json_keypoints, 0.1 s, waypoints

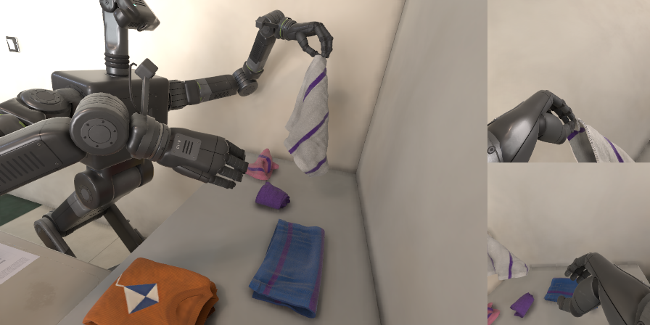R 487 -154 1101, -2 82 -57, 99 9 9, 40, tips 15 19 124, 21 74 126, 4 74 126, -13 74 122, -28 76 109. L 537 298 1303, 62 -17 -77, -74 20 -64, 0, tips 15 -43 122, 21 -59 125, 4 -59 126, -13 -53 122, -27 -54 109. Base. Camera 715 -563 1304, -38 83 -40, 89 45 9
{"right": {"points": [490.2, -252.3, 1169.7, 457.7, -156.3, 1098.8, 517.2, -151.1, 1103.9], "thumb": [15.0, 19.3, 124.4], "index": [21.3, 74.2, 125.6], "middle": [3.7, 74.3, 125.5], "ring": [-12.6, 74.5, 122.1], "little": [-27.9, 76.4, 109.4]}, "left": {"points": [462.5, 318.2, 1394.9, 529.0, 300.0, 1296.2, 544.2, 295.8, 1309.3], "thumb": [14.6, -43.4, 122.0], "index": [21.2, -58.6, 125.1], "middle": [3.8, -59.1, 126.2], "ring": [-12.6, -52.8, 121.9], "little": [-27.5, -54.3, 109.1]}, "base": [0.0, 0.0, 0.000]}

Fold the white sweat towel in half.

{"right": {"points": [489.8, -252.6, 1169.1, 457.3, -156.6, 1098.3, 516.9, -151.4, 1103.4], "thumb": [15.5, 20.8, 124.4], "index": [21.3, 72.9, 125.5], "middle": [3.8, 73.5, 125.5], "ring": [-12.6, 74.6, 122.1], "little": [-27.8, 75.8, 109.4]}, "left": {"points": [462.3, 318.5, 1394.6, 528.9, 300.2, 1296.0, 543.7, 296.0, 1308.8], "thumb": [17.1, -58.9, 115.2], "index": [20.4, -47.2, 120.9], "middle": [4.3, -50.9, 122.6], "ring": [-12.6, -53.6, 121.9], "little": [-27.5, -54.2, 109.1]}, "base": [0.3, 0.0, 0.000]}
